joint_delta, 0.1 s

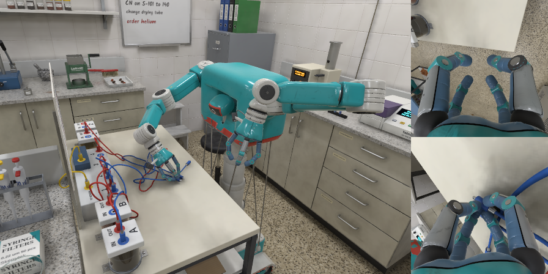R joints 75 0 -68 47 109 -73 145, 405 148 26, -42 49 -76, -20 -87 -45, 6, tips 0 -6 122, 16 0 123, 0 13 121, -3 0 123. L joints 92 120 -79 134 -78 75 -101, 325 441 244, 31 1 -95, -67 -70 -22, 34, tips 0 24 123, 23 0 123, 0 -24 123, -23 0 123. Torso joints 505. Base. Camera 760 979 649, -45 -78 -44, -87 49 4

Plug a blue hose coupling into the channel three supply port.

R497494500488498500492494t500510493i480500488m500484490r517500486 L500500500500500500500501t500500500i500500500m500500500r500500500 B500500500
